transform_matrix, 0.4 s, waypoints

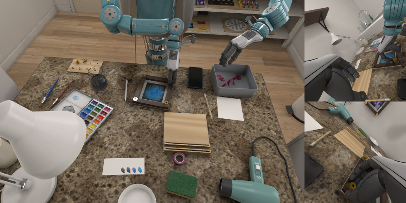R 450 117 49, 0 0 -100, 100 -7 0, 24, tips 15 27 124, 24 67 125, 6 66 125. L 472 325 186, 22 -26 -94, -61 71 -34, 36, tips 14 -21 124, 21 -72 126, 4 -72 125. Base. Camera 1071 98 672, -60 -8 -80, -12 99 0
right matrix: 0.069 0.998 0.001 0.450 0.998 -0.069 0.001 0.117 0.001 0.001 -1.000 0.049; gripper: 0.024; thumb: 0.015 0.027 0.124; index: 0.024 0.067 0.125; middle: 0.006 0.066 0.125
left matrix: -0.760 -0.613 0.218 0.472 -0.650 0.713 -0.261 0.325 0.004 -0.340 -0.940 0.186; gripper: 0.036; thumb: 0.014 -0.021 0.124; index: 0.021 -0.072 0.126; middle: 0.004 -0.072 0.125
base: 0.000 0.000 0.000

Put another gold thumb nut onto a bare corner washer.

right matrix: 0.056 0.998 0.002 0.443 0.998 -0.056 0.002 0.082 0.002 0.002 -1.000 0.080; gripper: 0.025; middle: 0.006 0.067 0.125
left thumb: 0.015 -0.021 0.124
